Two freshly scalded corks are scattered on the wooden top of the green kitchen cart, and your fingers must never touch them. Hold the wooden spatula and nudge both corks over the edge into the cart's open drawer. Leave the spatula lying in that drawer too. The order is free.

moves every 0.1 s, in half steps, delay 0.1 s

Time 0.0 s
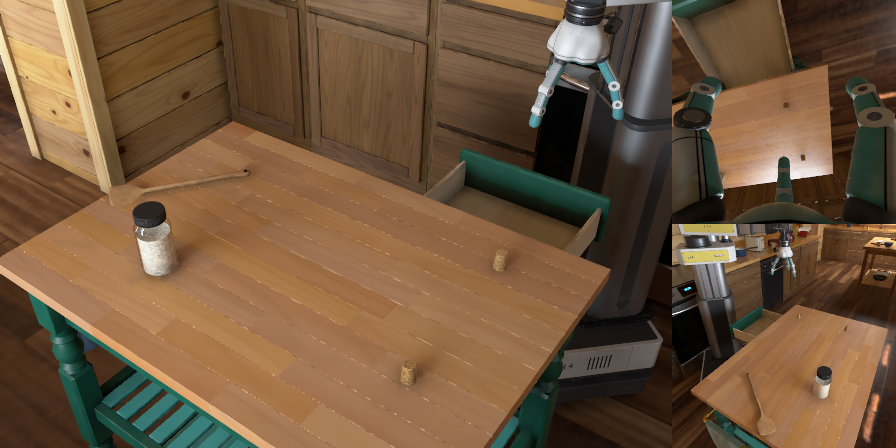C537 R593652530500600500514500401142t500418647i571541647m429541647e599591555

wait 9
R498500500
R485500506t500504500i497498500m503498500
R467500511t500507500i494496500m506497500
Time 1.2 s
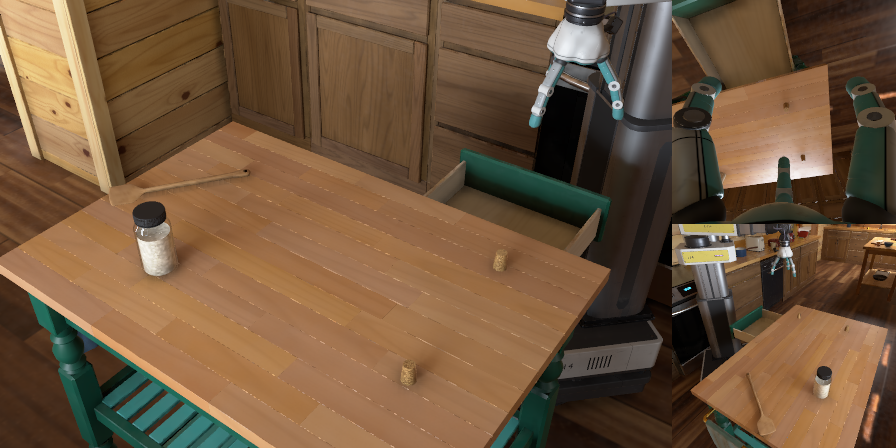C537 R592652530500600500514500401142t500418647i571541647m429541647e599591555

R440500520500502500500t500510500i491495500m509495500
R414500527500504500500t500510500i491495500m509495500
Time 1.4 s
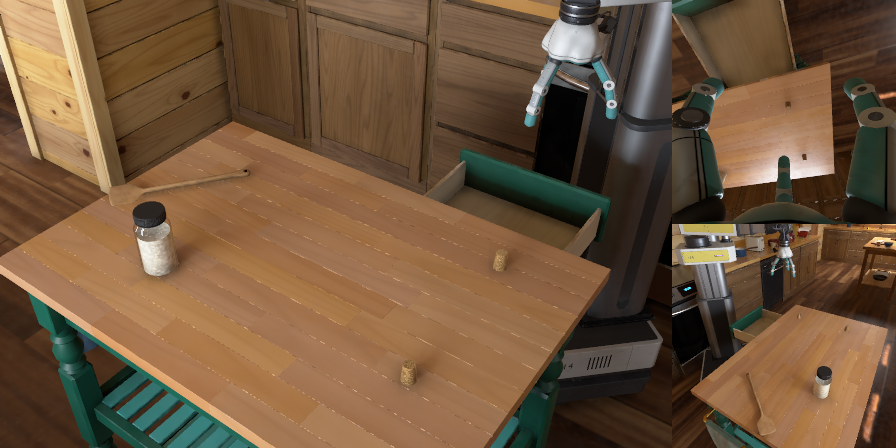C537 R589652532500600500514500401140t500422647i568539647m432539647e597591556

R395500533500504500500t500509500i491495500m509495500
R385500536500504500500t500507500i491495500m509495500
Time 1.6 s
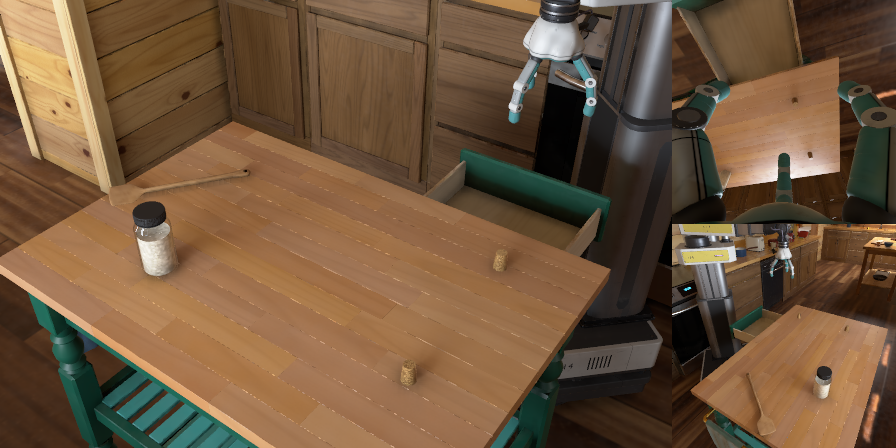C537 R581652534500600500513500401126t500428647i562536647m438536647e590591558

R381500537t500505500i491495500m509495500
R381500537500502502500t500505500i491495500m509495500
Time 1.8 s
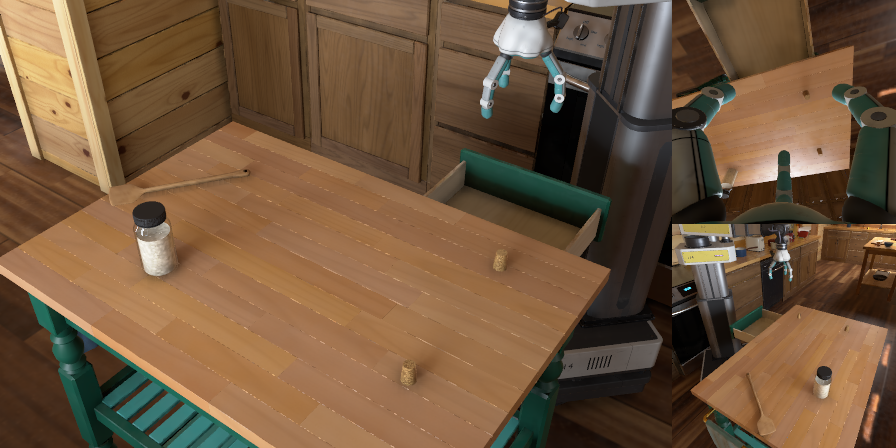C537 R569652538501600499512499401115t500434647i557533647m443533647e579591561

R381500537500502502500t500506500i491495500m509494500
R381500537t500507500i491495500m509494500
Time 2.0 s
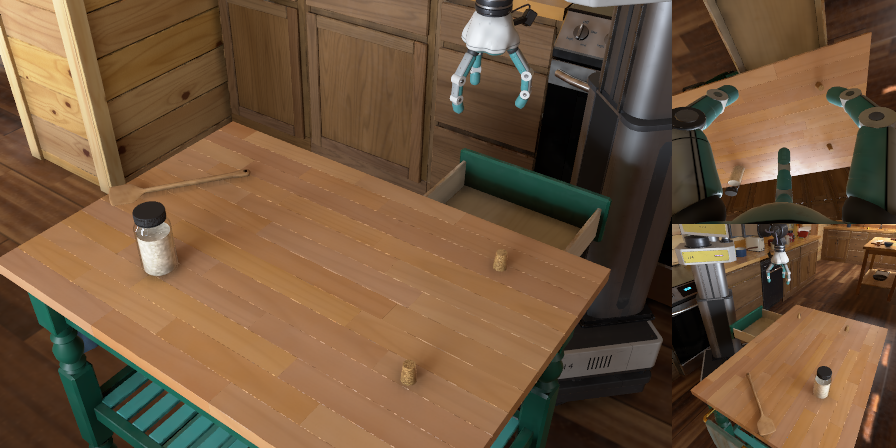C537 R556652542501600499511499401105t500437647i551530647m449530647e569591564

R381500537502502502500t500508500i490494500m510494500
R383500536t500508499i490494497m510495497
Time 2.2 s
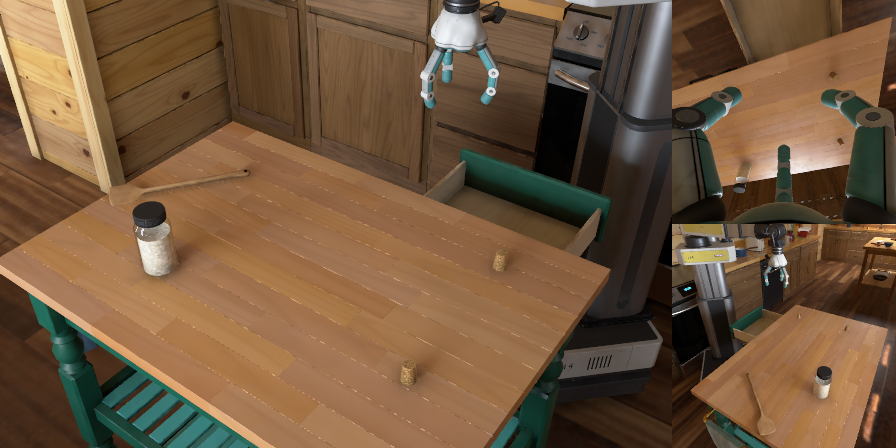C537 R544652546501600499510499401094t500441647i546527647m454526647e558591567

R383500536t500508499i490494493m510494493
R381500537t500508500i490494490m510494490
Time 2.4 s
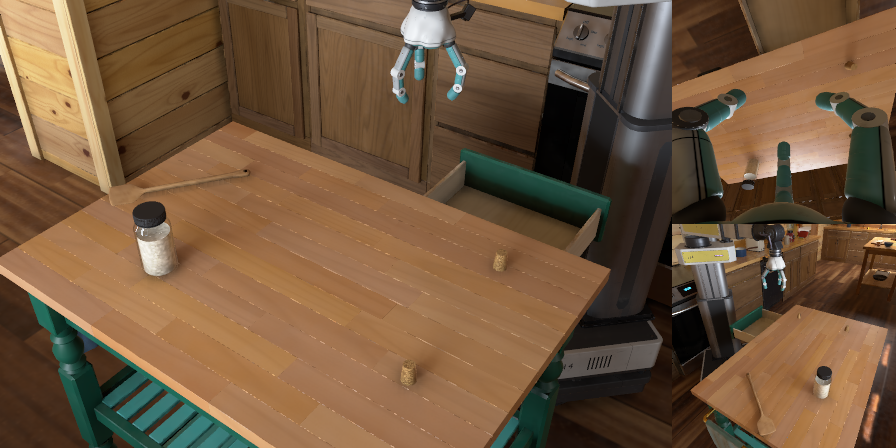C537 R531652549500600500510500400082t500446647i540523647m460523647e548591569

R381500537500498500500t500509499i491495488m509495488
R383500536500496500500t500510496i492495492m508495492
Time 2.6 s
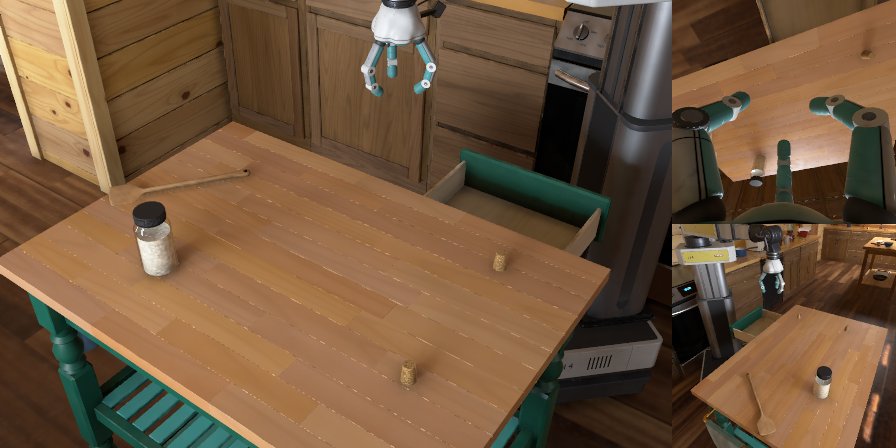C537 R519652553500600500510500400068t500450646i533519641m467519641e536591571

R383500536500496502500t500511491i497498495m503498495
R381500539500496502500t500511489i497498499m503498499
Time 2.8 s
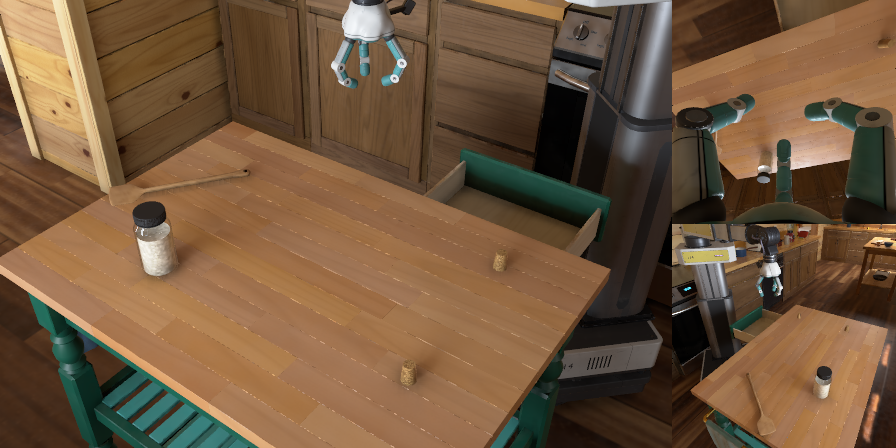C537 R506652557501600500511500401055t500457645i528516634m472516634e525591574

R381500539500496502500t500510490
R381500537500494500500t500508497i496498498m504498498
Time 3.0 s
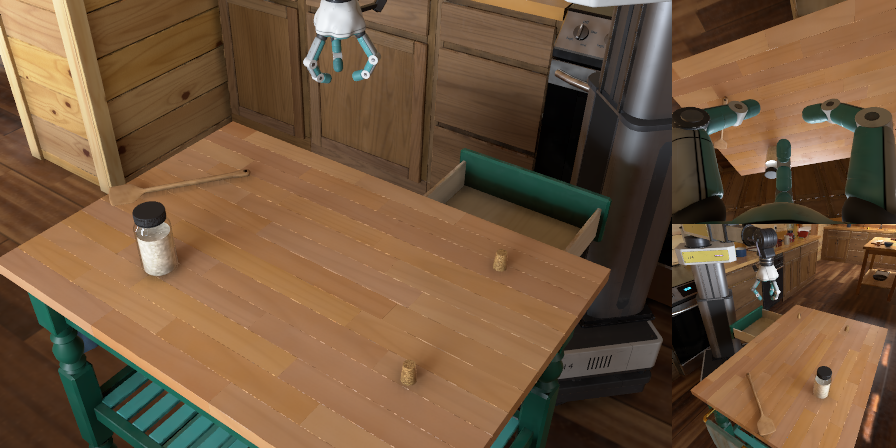C537 R491652562500600500513499401046t500466637i526515633m474515633e508591578

R383500536500494500500t500507500i487493493m513493493
R381500537500492502500t500496502i500501500m500501500
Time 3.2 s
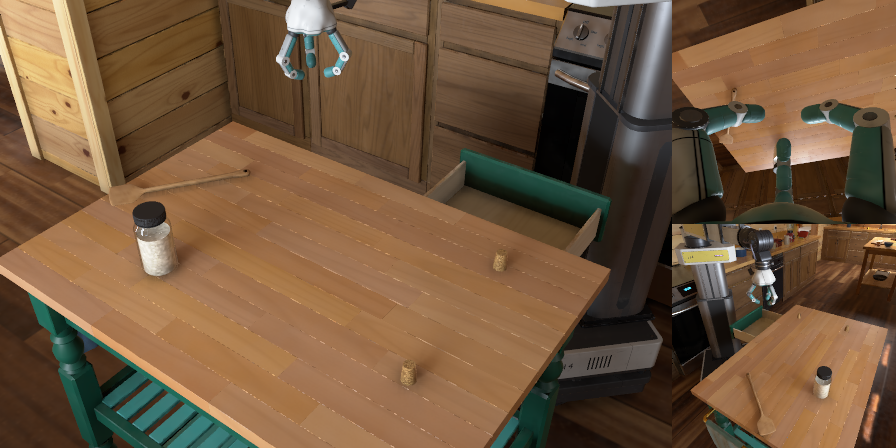C537 R481652565501600499515499401042t500470634i525514633m475514633e502591579

R381500537502492502500t500498498i503502502m497502502
R381500537502492502500t500499497
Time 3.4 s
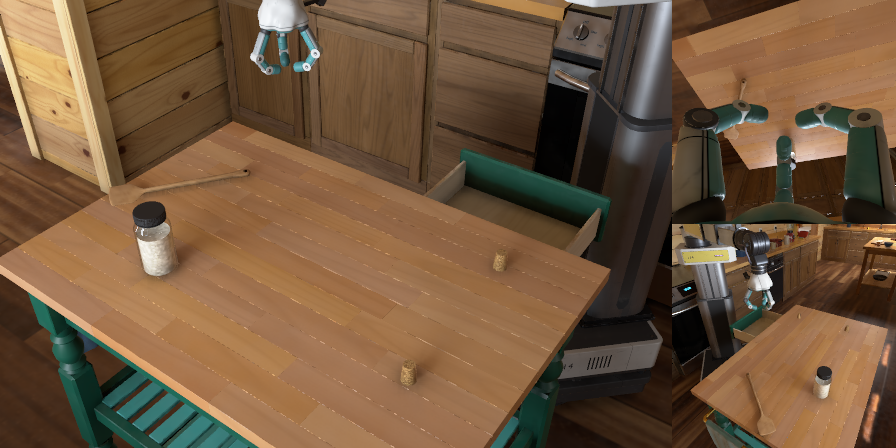C537 R469652569500600499517499402031t500472635i518511629m482511629e490591582

R383500536500492500500
R383500536500490500500t500502499
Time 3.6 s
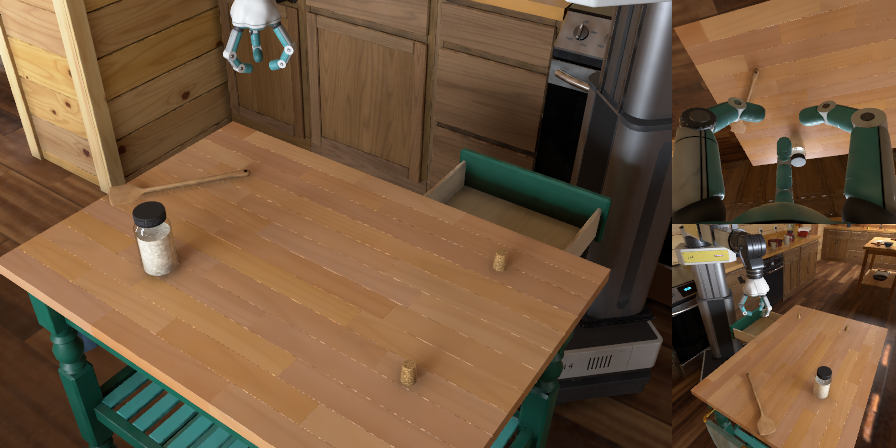C537 R456652573500600500520500402041t500469634i524514632m476514632e479591584

R391500535500490500500
R403500530500492502500
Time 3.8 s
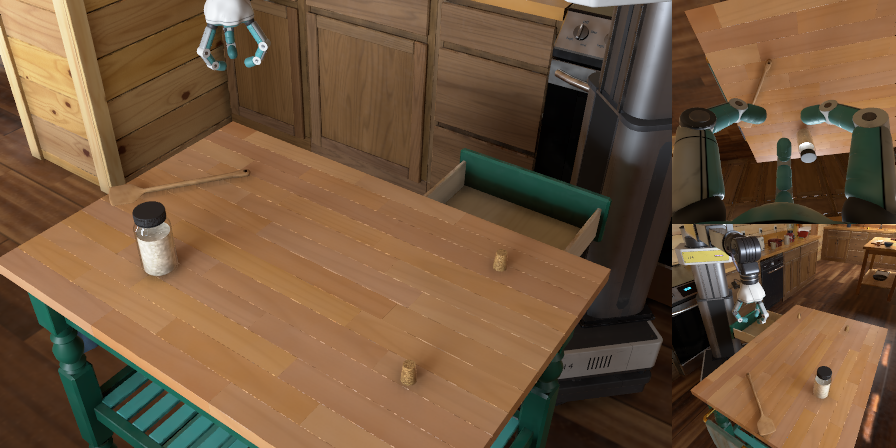C537 R444652577501600500524500403041t500471632i525514633m475514633e467591587

R428500524500494502500
R453500515500496500500
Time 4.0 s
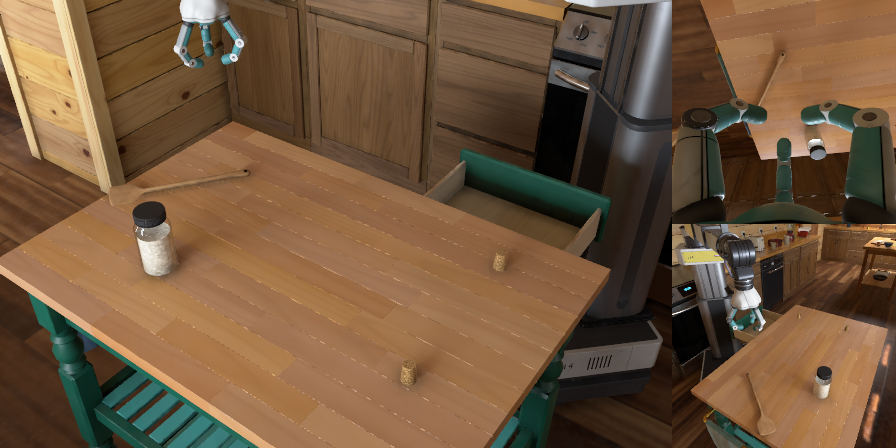C537 R433652580501600500527500404041t500471633i525514633m475514633e456591590

R479500506500498500500
hold
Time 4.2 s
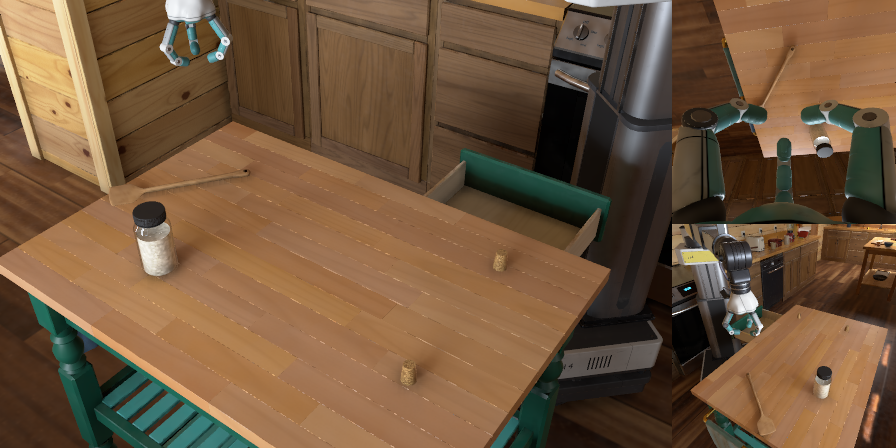C537 R428652582501600500528500404041t500471633i525514633m475514633e451591591

hold
hold
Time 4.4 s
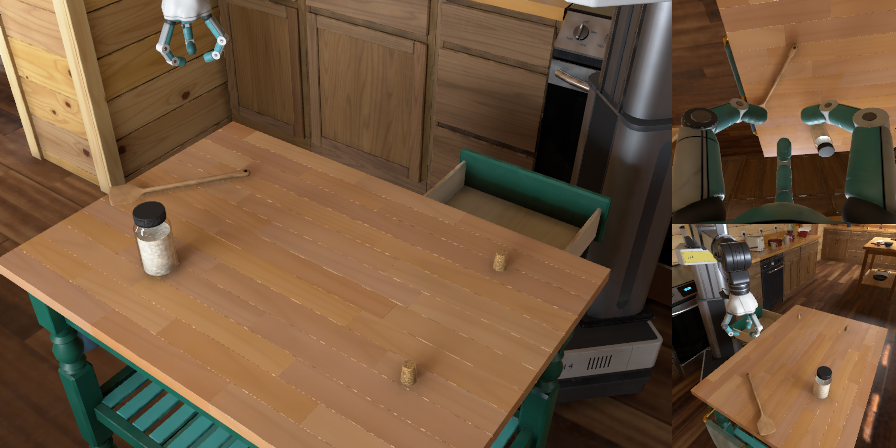C537 R427652582500600500529500404041t500471633i525514633m475514633e450591591

hold
R500504500
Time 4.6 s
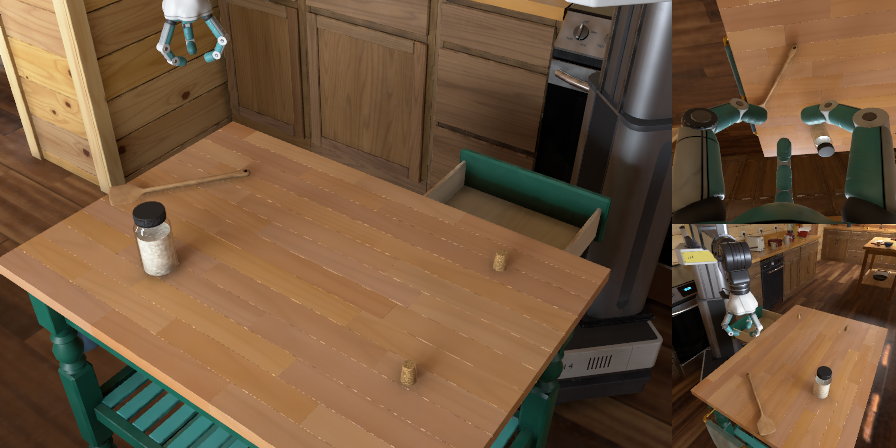C537 R427652582500600500529500404041t500471633i525514633m475514633e450591591

R500512500e500512500
R500522500e500522500
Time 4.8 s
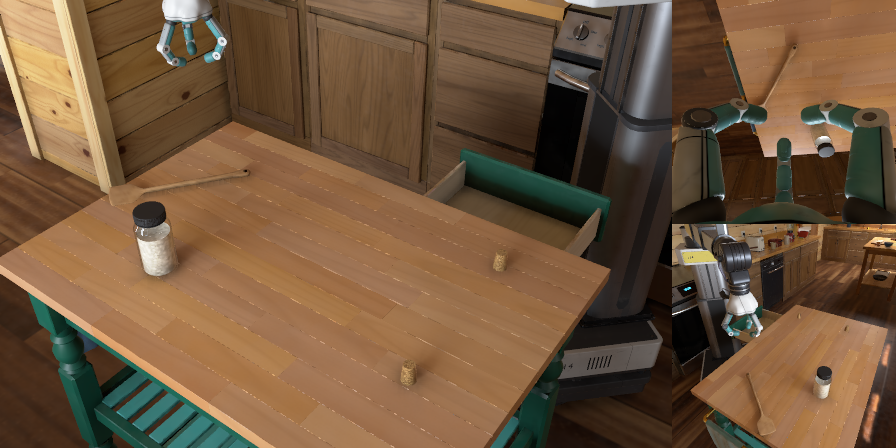C537 R427653582500600500529500404041t500471633i525514633m475514633e450591591

R500532500e500532500
R500542500e500540500
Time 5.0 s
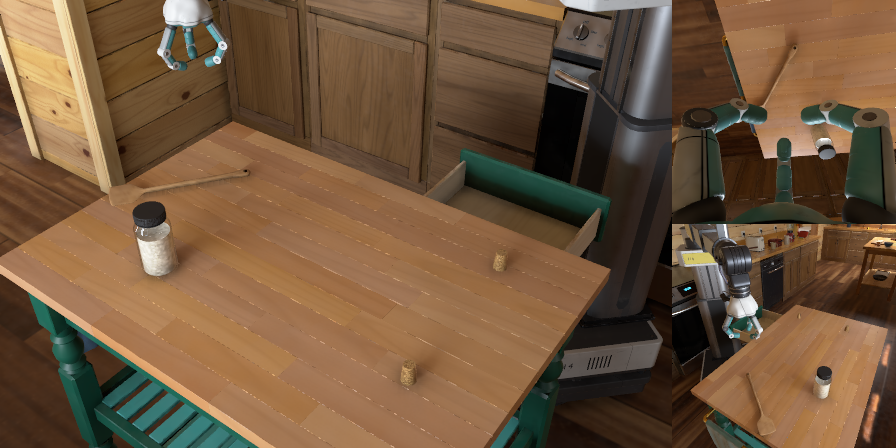C537 R427655582500600500529500404041t500471633i525514633m475514633e450593591

R500550500e500546500
R500556500e500546500
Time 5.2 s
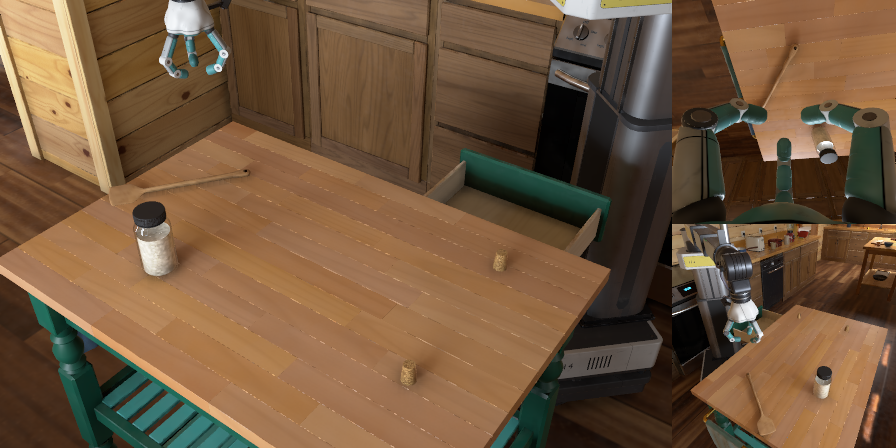C537 R427660582500600500529500404041t500471633i525514633m475514633e450597591

R500560500e500546500
R500560500e500546500
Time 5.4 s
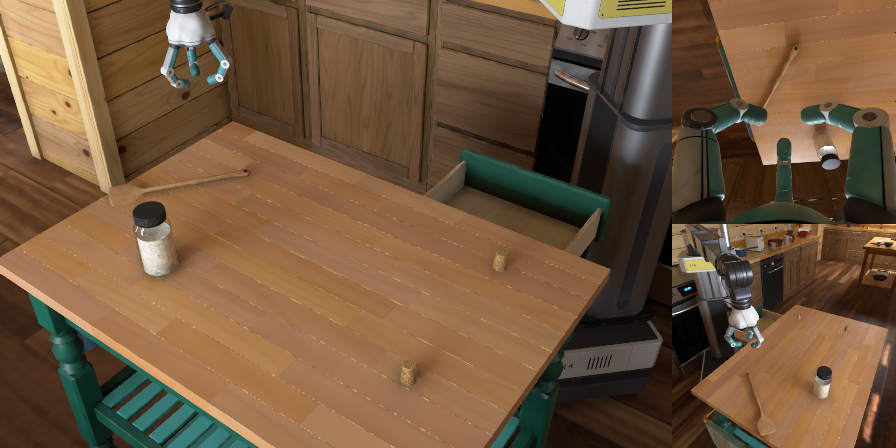C537 R427665582500600500529500404041t500471633i525514633m475514633e450602591

R500558500e500546500
R500558500e500546500
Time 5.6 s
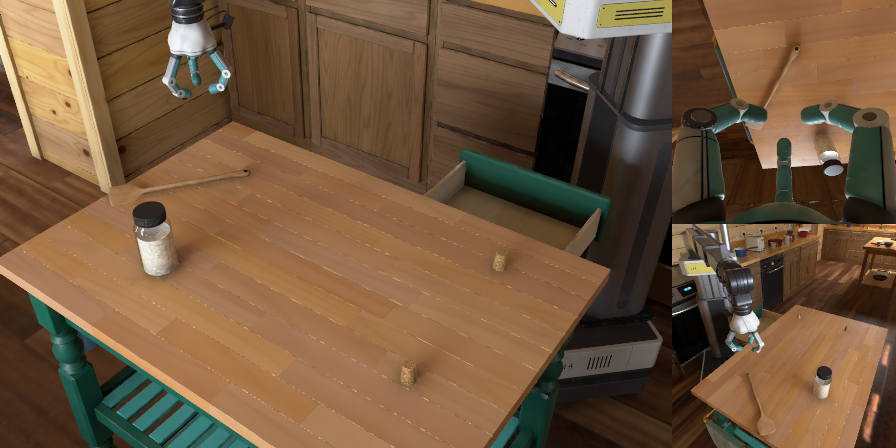C537 R427670582500600500529500404041t500471633i525514633m475514633e450607591

R500560500e500546500
R500560500e500546500
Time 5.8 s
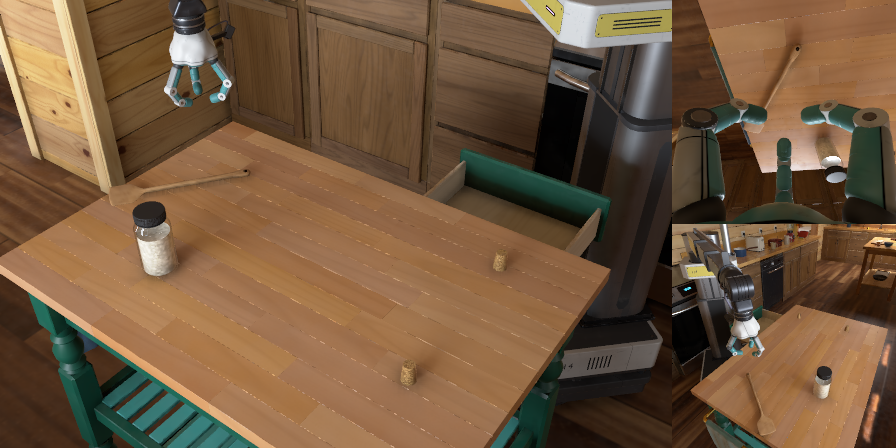C537 R427675582500600500529500404041t500471633i525514633m475514633e450612591

R500560500e500546500
R500560500e500546500
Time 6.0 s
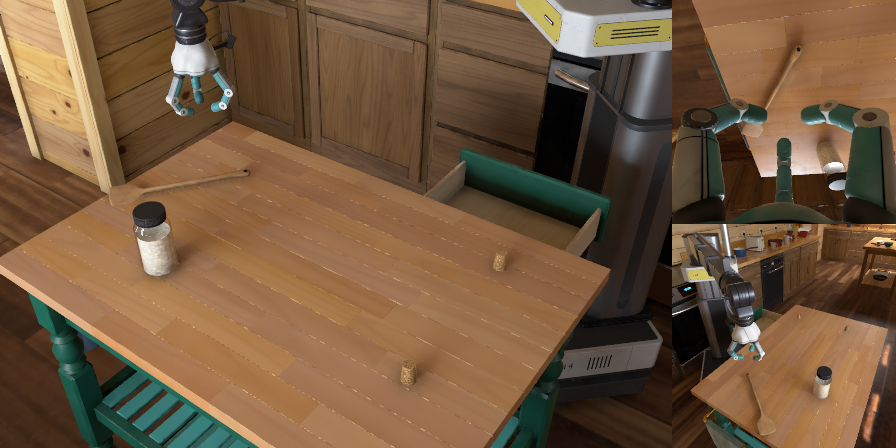C537 R427680582500600500529500404041t500471633i525514633m475514633e450617591

R500560500e500546500
R500560500e500546500
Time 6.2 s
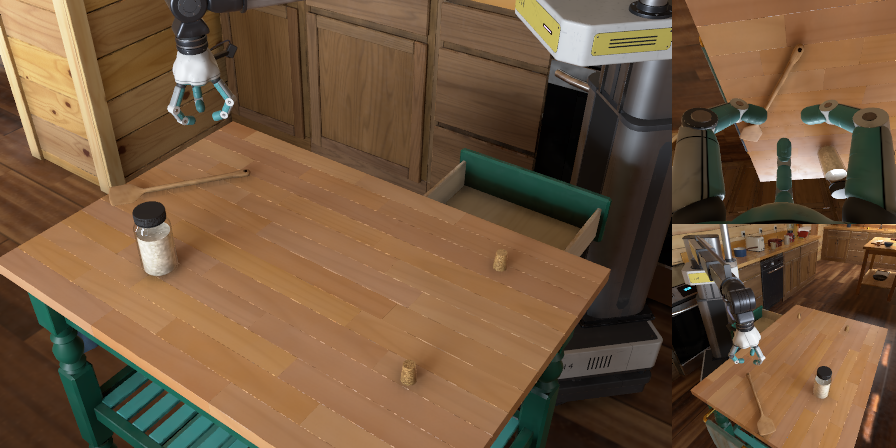C537 R427685582500600500529500404041t500471633i525514633m475514633e450622591

R500558500e500546500
R500558500e500546500
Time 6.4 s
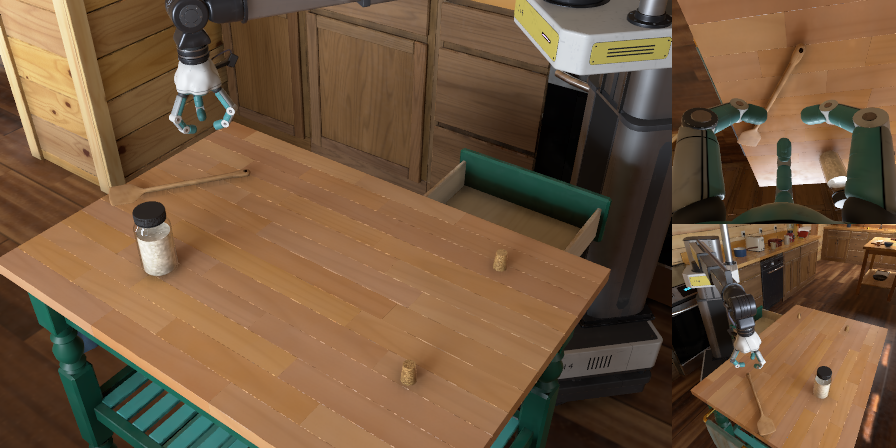C537 R427690582500600500529500404041t500471633i525514633m475514633e450627591

R500560500e500546500
R500558500e500546500
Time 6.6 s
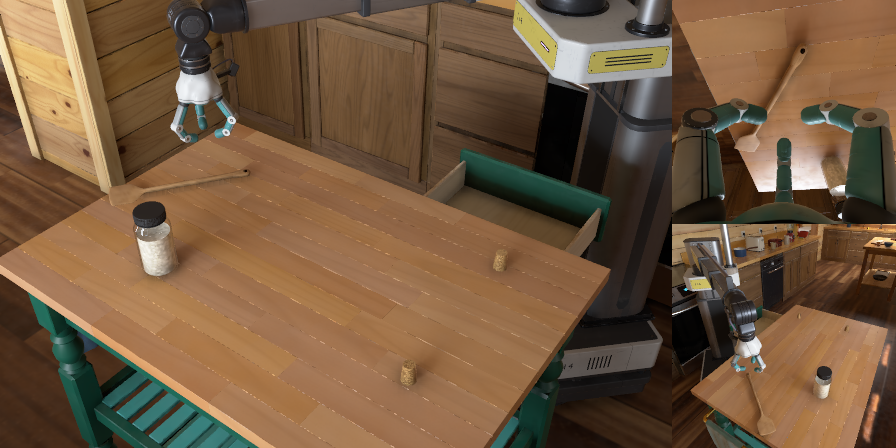C537 R427695582500600500529500404041t500471633i525514633m475514633e450632591

R500558502e500546500
R500558502e500546500
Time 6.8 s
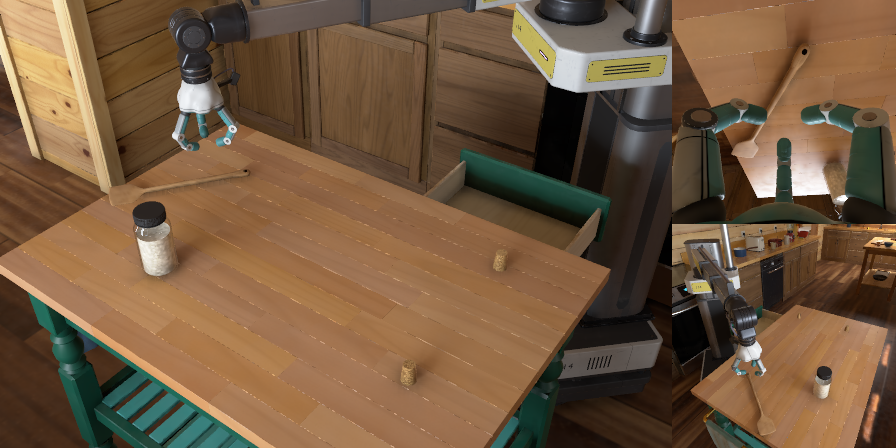C537 R427700582500600500529500404041t500471633i525514633m475514633e450637591

R500558500e500546500
R500558500e500546500
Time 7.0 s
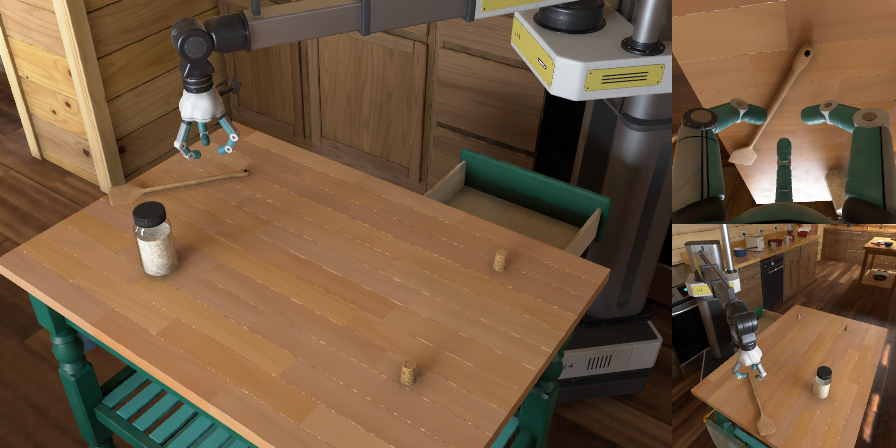C537 R427705582500600500529500404041t500471633i525514633m475514633e450642591

R500558500e500546500
R500554500e500546500
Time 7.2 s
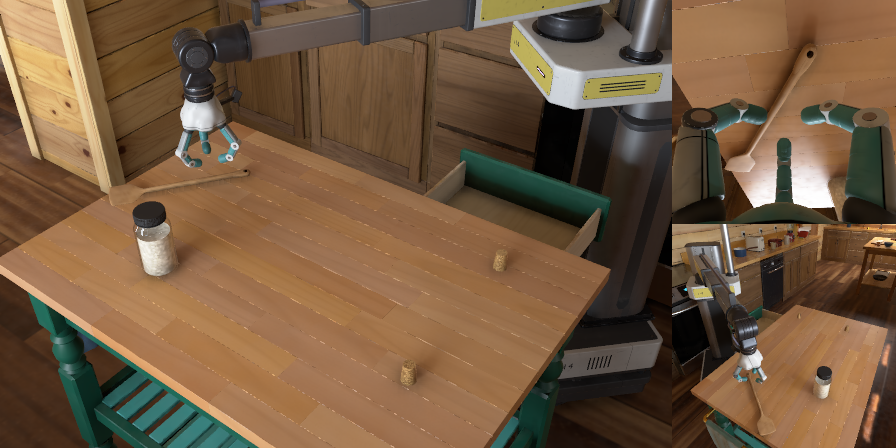C537 R427710582500600500529500404041t500471633i525514633m475514633e450647591

R500548500e500546500
R500538500e500538500
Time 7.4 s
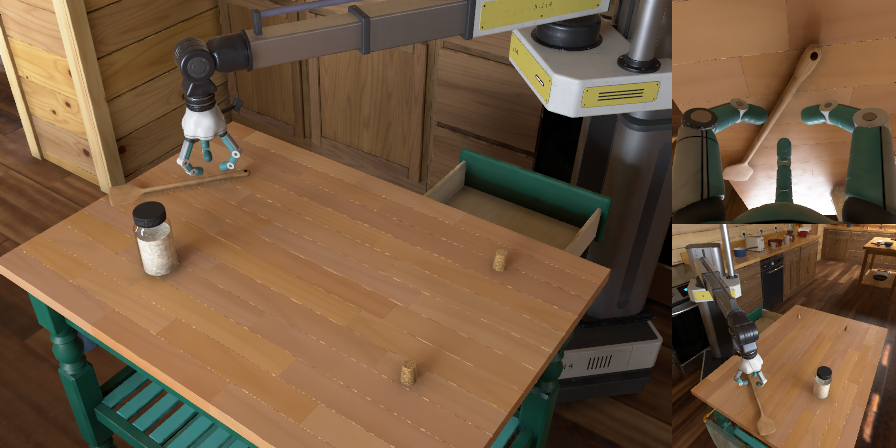C537 R427715582500600500529500404041t500471633i525514633m475514633e450652591

R500524500e500524500
hold
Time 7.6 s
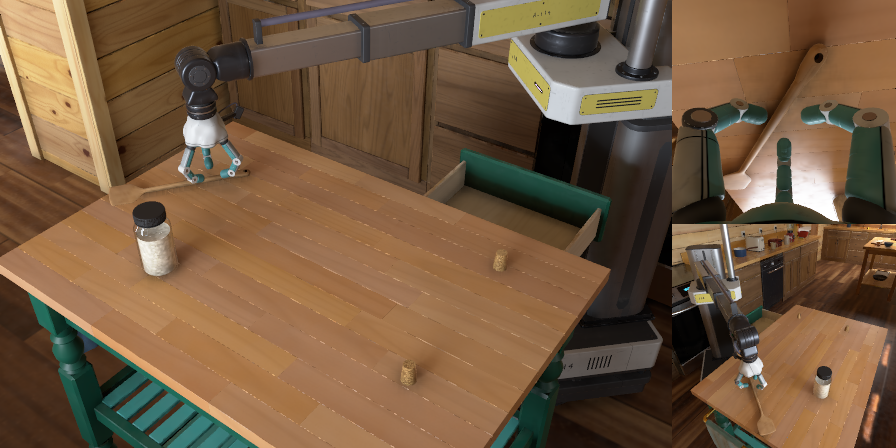C537 R427719582500600500529500404041t500471633i525514633m475514633e450657591

R500502500
hold
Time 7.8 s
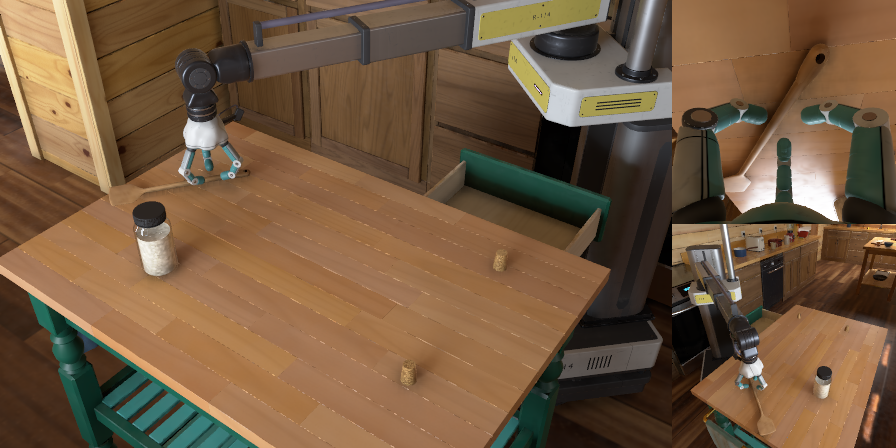C537 R427720582500600500529500404041t500471633i525514633m475514633e450658591

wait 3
R500502500
hold
R500504500
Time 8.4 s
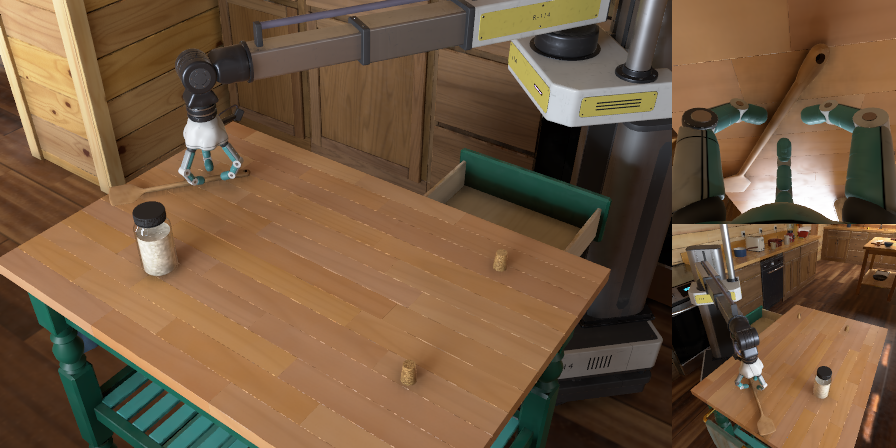C537 R427720582500600500529500404041t500471633i525514633m475514633e450658591

R500506500
R500508500
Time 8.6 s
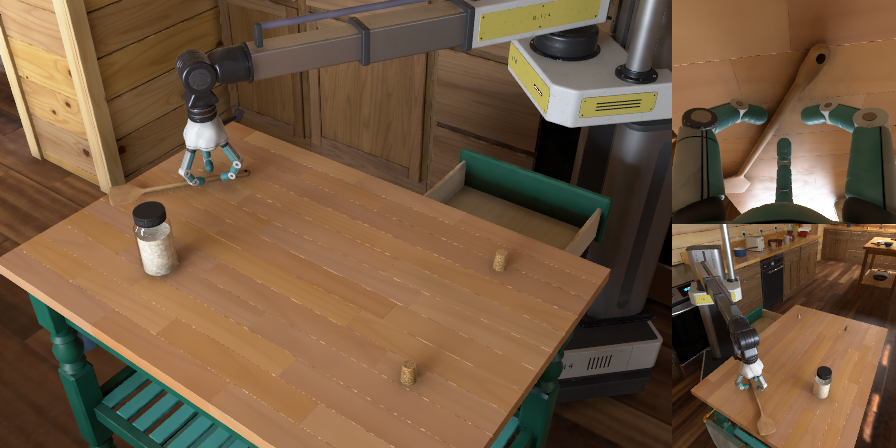C537 R427720582500600500529500404041t500471633i525514633m475514633e450658591

R500510500
R500510500
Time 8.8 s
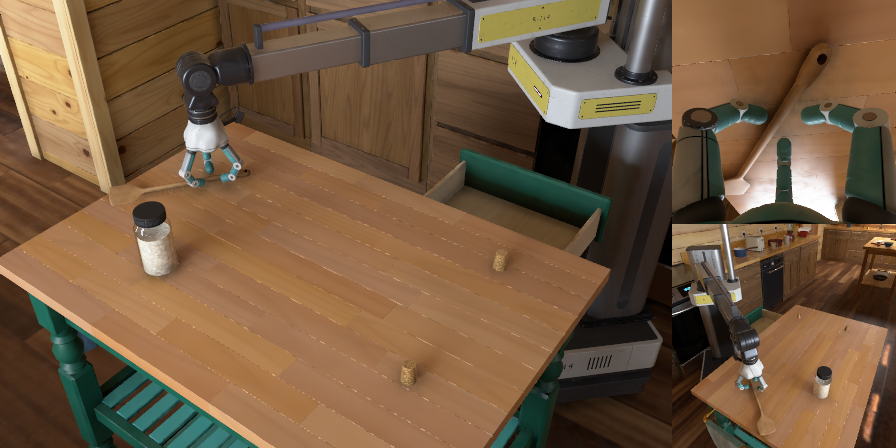C537 R427721582500600500529500404041t500471633i525514633m475514633e450659591

R500510500
R500508500
